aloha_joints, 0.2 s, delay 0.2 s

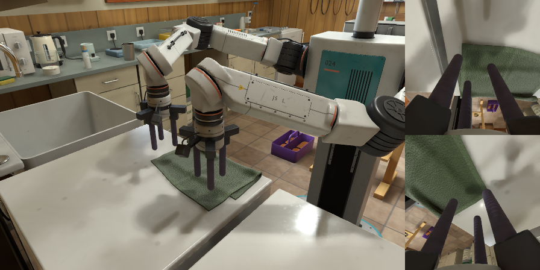R joints 117 52 62 89 -42 -102 -30, 649 -338 74, -1 0 -100, 100 6 -1, 57. L joints 83 -4 116 54 -60 -136 -60, 686 -106 75, -1 0 -100, 25 -97 0, 57. Torso joints 643. Camera 1100 282 488, -63 -63 -46, -70 72 -2
[1.450, -0.077, 2.022, 0.949, -1.052, -2.374, -1.051, 0.49, 2.045, 0.912, 1.076, 1.555, -0.729, -1.776, -0.520, 0.49, 0.643]

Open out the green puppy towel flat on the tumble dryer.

[1.450, -0.092, 2.034, 0.916, -1.084, -2.362, -1.125, 0.49, 2.038, 0.904, 1.083, 1.542, -0.739, -1.770, -0.555, 0.49, 0.643]
